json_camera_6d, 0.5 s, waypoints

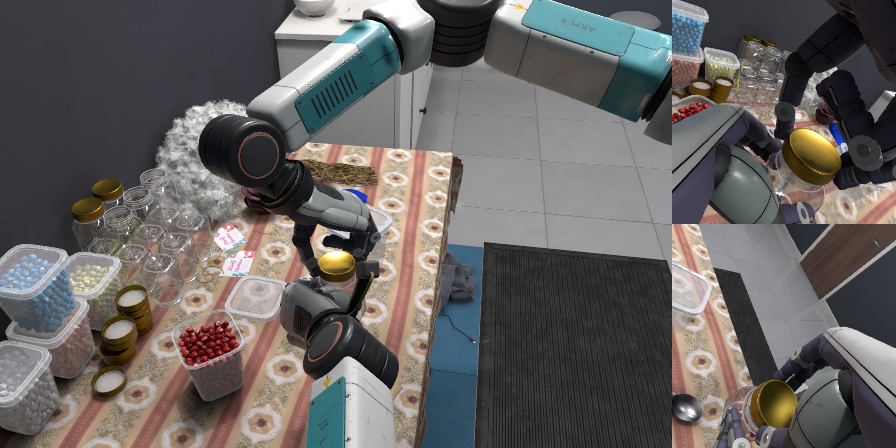R 2 47 769, 5 83 56, 91 -26 31, 43, tips 15 16 122, 24 74 123, 6 75 123, -8 29 64, -17 31 56. L -1 89 794, 41 -9 91, 91 15 -39, 43, tips 16 -15 123, 20 -72 123, 4 -74 123, -12 -73 119, -28 -68 108. Camera 730, -5 -78 -62
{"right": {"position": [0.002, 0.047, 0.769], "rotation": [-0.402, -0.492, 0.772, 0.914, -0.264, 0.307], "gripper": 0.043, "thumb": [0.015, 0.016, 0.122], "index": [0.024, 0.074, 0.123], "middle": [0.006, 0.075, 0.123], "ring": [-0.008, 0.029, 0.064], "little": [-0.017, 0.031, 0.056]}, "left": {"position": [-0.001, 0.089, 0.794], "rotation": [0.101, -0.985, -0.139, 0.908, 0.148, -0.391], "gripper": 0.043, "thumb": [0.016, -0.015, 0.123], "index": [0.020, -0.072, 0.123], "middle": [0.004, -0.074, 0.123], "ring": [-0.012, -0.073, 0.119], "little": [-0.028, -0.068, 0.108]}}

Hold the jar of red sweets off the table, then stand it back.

{"right": {"position": [-0.002, 0.049, 0.771], "rotation": [-0.398, -0.471, 0.788, 0.913, -0.293, 0.285], "gripper": 0.028, "thumb": [0.020, 0.064, 0.100], "index": [0.021, 0.047, 0.116], "middle": [0.005, 0.048, 0.112], "ring": [-0.008, 0.029, 0.064], "little": [-0.017, 0.031, 0.058]}, "left": {"position": [-0.002, 0.089, 0.794], "rotation": [0.099, -0.985, -0.140, 0.908, 0.147, -0.392], "gripper": 0.028, "thumb": [0.020, -0.063, 0.101], "index": [0.020, -0.041, 0.114], "middle": [0.005, -0.057, 0.118], "ring": [-0.012, -0.066, 0.118], "little": [-0.028, -0.068, 0.108]}}
